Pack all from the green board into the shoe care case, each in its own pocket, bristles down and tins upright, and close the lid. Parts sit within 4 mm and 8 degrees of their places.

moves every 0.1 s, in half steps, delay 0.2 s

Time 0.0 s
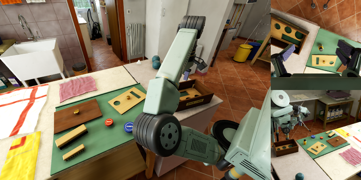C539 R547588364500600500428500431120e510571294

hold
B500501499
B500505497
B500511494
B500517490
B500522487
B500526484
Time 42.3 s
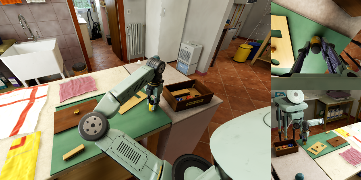C539 R520630377500600500573500432034e462593313

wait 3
R500484500
R500464500
R502450500
R502444500
R506446503
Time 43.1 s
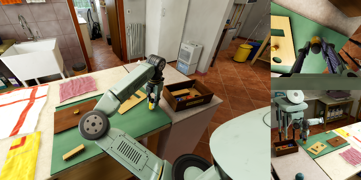C539 R520624378500600500573500432034e463590313

R508452503
R514458504
R519462505
R523466508
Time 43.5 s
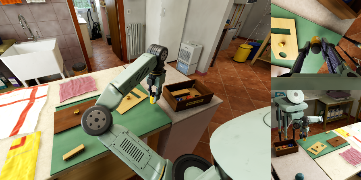C539 R522614378500600500573500432034e466586314

R527472508500502500500
R531478509
R533482509500502500500
R537488510
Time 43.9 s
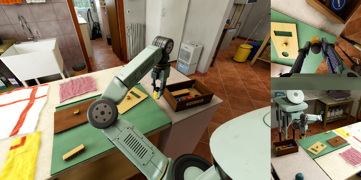C539 R527607380500600500573500431034e471581318

R543492513500502498500
R548496516500504498500
R556498517500506500500
R576498522502506500500
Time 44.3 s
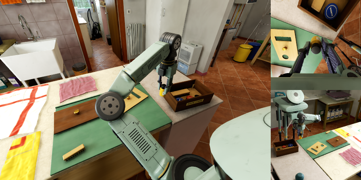C539 R536605382500600500572500430034e476578323

R591500528502508500500
R601502530500508500500e571506566
R605502530500508500500e578518571
R605502530500510500500e584512560
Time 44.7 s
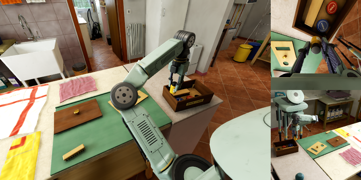C539 R553604388500600500568500426034e487576332

R603500530502510500500e588502546
R605500530502508498500
R603502530502506498500
R593502529
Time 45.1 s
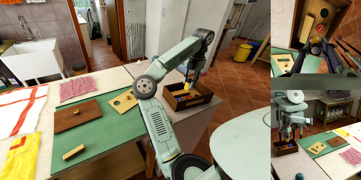C539 R576605395499600500562500422034e506578346

R579500524
R556500519500502498500
R533500511
R517500507
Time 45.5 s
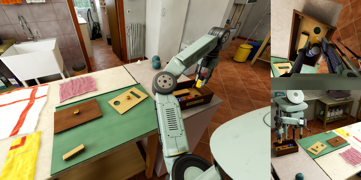C539 R596605401500600500561500420034e526578352

R510500504
R504500503502500500500
hold
hold
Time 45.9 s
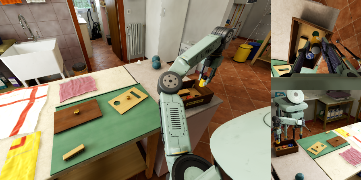C539 R599605402500600500560500420034e532579353

hold
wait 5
R500518500
R502538500
R500554500
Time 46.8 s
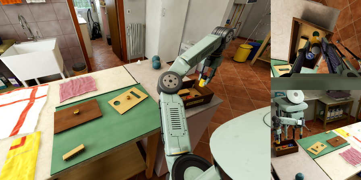C539 R599605402500600500560500420034e532579353

R500562500
R500564500
R500560500
R500550500
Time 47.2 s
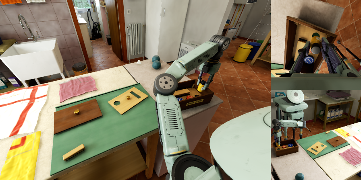C539 R599616402500600500560500420034e528583355

R500536500
R500524500
R500518500
R500516500
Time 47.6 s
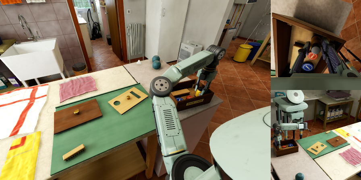C539 R599627402500600500560500420034e524588357

R500512500
R500506500
hold
hold
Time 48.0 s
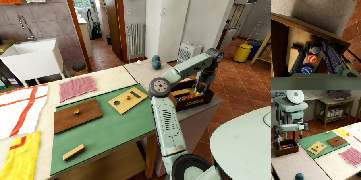C539 R599630402500600500560500420034e523589357

R500504500500500500505
hold
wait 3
R498502500
R498488500
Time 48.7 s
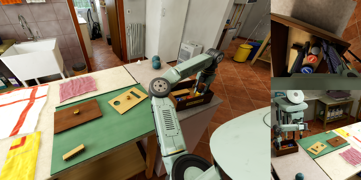C539 R600631402500600500560500420040e523589357

R500470500
R500450500
R500436500
R498436500
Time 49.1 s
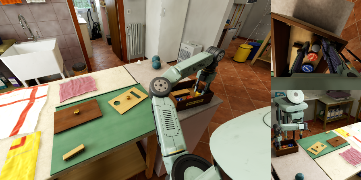C539 R599625402500600501560500420040e525587356

R492450499
R482466501
R472478500
R458486499500502500500
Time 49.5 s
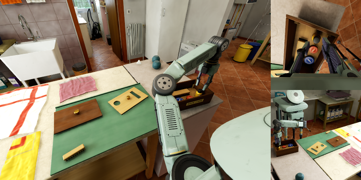C539 R598614402500600500560500420040e527583355

R439494499500504500500
R419500502500506502500
R403502501500508502500
R395502500498512500500
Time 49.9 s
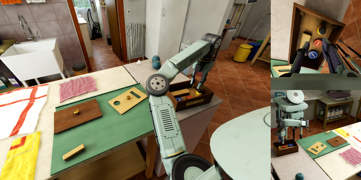C539 R584612402500600501558501418040e516582351

R391502499498514500500
R391502499500514500500
R389500499500514502500
R391500499498514502500
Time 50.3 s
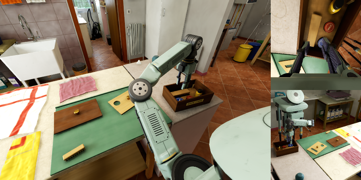C539 R564612401500600501551501414040e502583347

R391502501498514500500
R391502501500514500500
R389500499500514502500
R393500500500514502500
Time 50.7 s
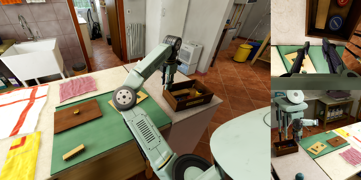C539 R539613401500600500541500409040e486586339

R391502499498514500500
R391502501498514500500e463496454
R393500500500514502500e469490455
R403498499500510502500
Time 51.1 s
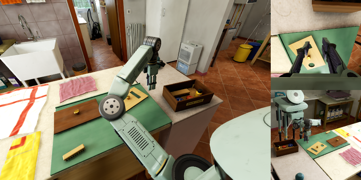C539 R512613401501600500530499404040e473589328

R419502500500508500500
R439506501
R451506501500502502500
R460512500500502502500
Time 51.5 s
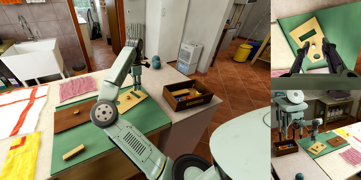C539 R495613400501600500524500403040e469589323

R465520501
R472526500
R480532501
R486536500e490500484
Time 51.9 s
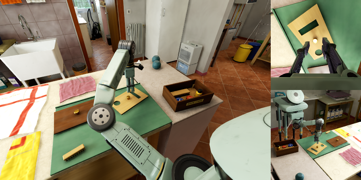C539 R487616400500600500523500403040e467592321

R492534501e493492481
R496522499
R498514500
R500508500
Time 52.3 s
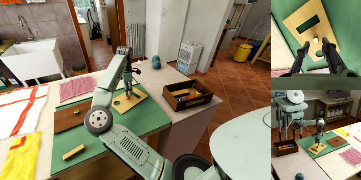C539 R484624400500600500523500403040e465592318

hold
hold
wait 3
R500518500500502500500
R498534500
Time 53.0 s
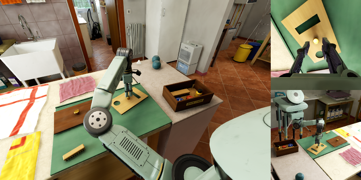C539 R484625400500600500523500403040e464593317

R498540500
R500534500500500500477
R502524500
R502516500
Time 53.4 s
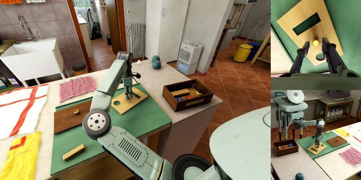C539 R484631400500600500522500402040e462596317

hold
hold
hold
hold
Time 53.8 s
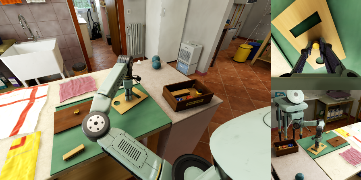C539 R484635400500600500522500402022e462598316

R500500500500500500493
R500500500500500500504
hold
hold
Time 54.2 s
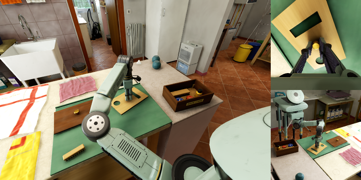C539 R484635400500600500522500402021e462598316

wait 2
R500482500
R500462500
R500440500
R500430500
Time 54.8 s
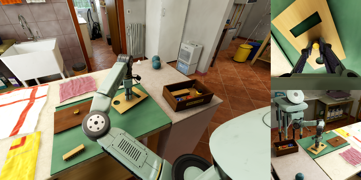C539 R484632400500600500522500402021e462597316

R502432500
R504442499
R508454499500498500500
R510460500500494500500
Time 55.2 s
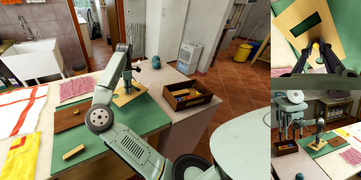C539 R484618400500600500522500402021e466590318

R512466500500490500500
R516474500500486500500
R516480500500484500500
R516482500500482500500
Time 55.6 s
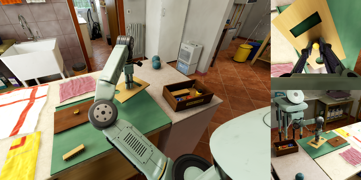C539 R486610400500600500527500404021e469586319

R516484499500480500500
R518488499500480500500
R518492501500480500500
R518492501500478500500
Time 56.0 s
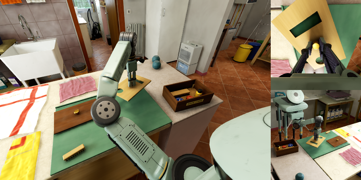C539 R490606400500600500541500409021e471583320

R518492499500476500500
R518494499500474500500
R518496499500472500500
R518498501500472500500
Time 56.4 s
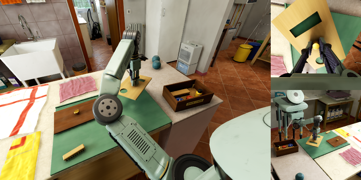C539 R494604400500600500556500417021e473581321

R518498501500470500500
R520498499500470500500
R520498499502468500500
R522500499502466500500
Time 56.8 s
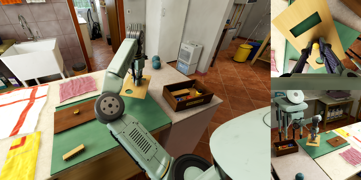C539 R498604400500600500573500432021e475579321

R527502498500460500500
R533502499500450500500e504504511
R538502500500440498500e506506513
R545504499500432498500e508504513
